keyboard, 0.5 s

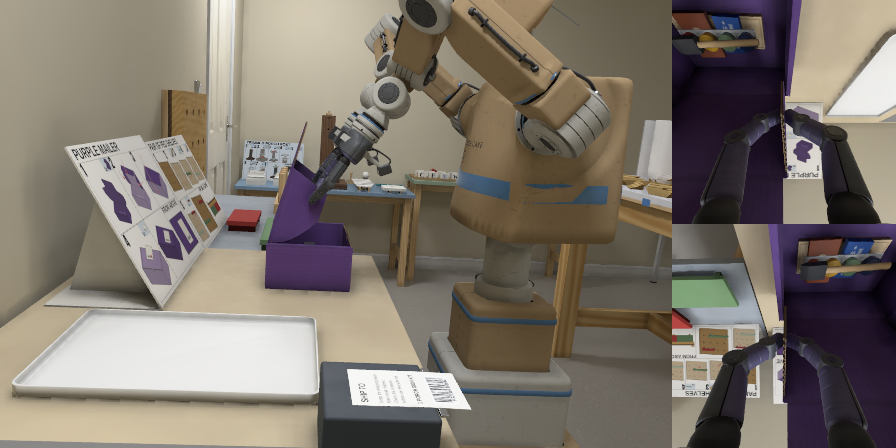R -42 163 1296, -57 82 -1, -1 -2 -100, 0, tips 0 -6 146, 0 7 146. L -32 163 1087, -57 82 -5, 11 1 -99, 0, tips 0 6 145, 0 -7 145. Base. Camera 346, 1 19 98, 100 -6 0

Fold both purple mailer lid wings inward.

R> d20 f29 w5 i1 q3 j11 L> d20 f28 s2 k2 e3 j11
